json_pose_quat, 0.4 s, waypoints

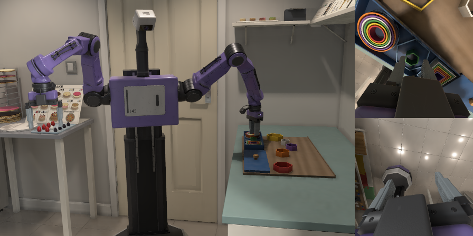R 521 -390 1063, 0 0 -100, 0 -100 0, 94. L 21 603 852, 0 0 -100, 98 20 0, 39. Camera 1881 -90 1344, -97 14 -20, 14 99 -2
{"right": {"position": [0.521, -0.390, 1.063], "rotation": [0.000, -1.000, 0.000, 0.000], "gripper": 0.094}, "left": {"position": [0.021, 0.603, 0.852], "rotation": [0.000, -0.633, -0.774, -0.001], "gripper": 0.039}}

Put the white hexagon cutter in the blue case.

{"right": {"position": [0.521, -0.389, 1.064]}, "left": {"position": [0.088, 0.755, 0.853], "rotation": [-0.002, -0.664, -0.748, -0.002], "gripper": 0.052}}
